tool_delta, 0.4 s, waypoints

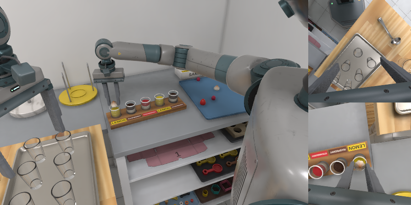R -210 535 806, 0 100 0, -100 0 -3, 33. L -270 322 318, 0 100 0, -37 0 -93, 128. Base. Camera 637, -2 56 83, 100 4 0

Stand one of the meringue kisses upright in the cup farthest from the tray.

R500500507500500500499 L500500500500500500500 B500500500
